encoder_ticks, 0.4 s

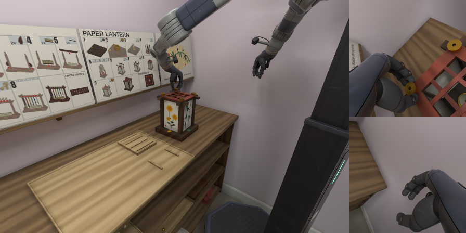R joints -97 76 139 132 -24 -33 -30, 303 -199 327, 0 0 -100, 83 -56 0, 34, tips 15 23 125, 24 71 126, 6 71 125, -10 40 67, -21 39 60. L joints 30 56 -79 40 99 -63 -85, 568 158 233, 0 0 -100, -15 99 0, 21, tips 15 -28 125, 23 -63 126, 6 -64 125, -10 -42 56, -22 -42 51. Torso joints 836. Base. Camera -256 693 498, 76 -49 -41, -53 -85 3
945,2909,3634,3545,1777,1674,1704,34,15,23,125,24,71,126,6,71,125,-10,40,67,-21,39,60,2386,2691,1149,2506,3174,1336,1083,21,15,-28,125,23,-63,126,6,-64,125,-10,-42,56,-22,-42,51,836,0,0,2048

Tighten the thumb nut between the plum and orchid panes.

944,2908,3635,3545,1778,1674,1704,34,15,23,125,24,71,126,6,71,125,-10,41,66,-21,39,60,2514,2639,1071,2723,2957,1534,1547,34,15,-22,125,23,-71,126,6,-71,125,-10,-41,62,-22,-40,55,836,0,0,2048
